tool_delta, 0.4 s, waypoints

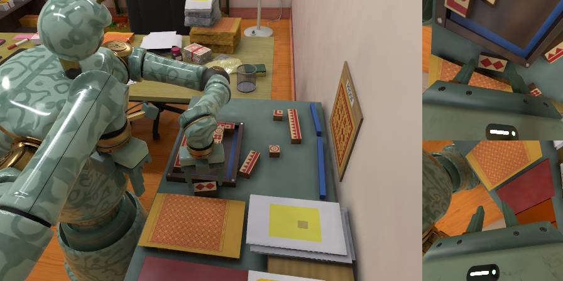R -190 470 392, 0 100 -1, 87 0 -49, 39. L -57 663 556, 0 100 0, 100 0 7, 72. Base. Camera 1511, -4 68 74, 100 6 0

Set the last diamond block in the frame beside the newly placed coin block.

R500500500 L501499516500501500500
